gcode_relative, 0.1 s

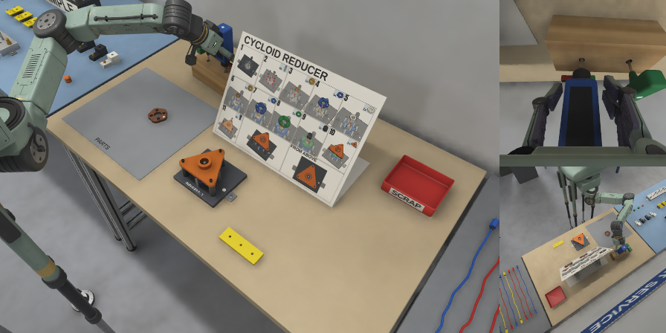R 847 -100 125, 63 -2 -78, 4 100 0, 67. Base. Camera 127 -839 831, 47 43 -77, 66 -76 -2

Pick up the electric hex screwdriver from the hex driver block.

G91 G1 X0.0 Y0.0 Z0.0 A0.0 B0.0 C0.0 S69.7
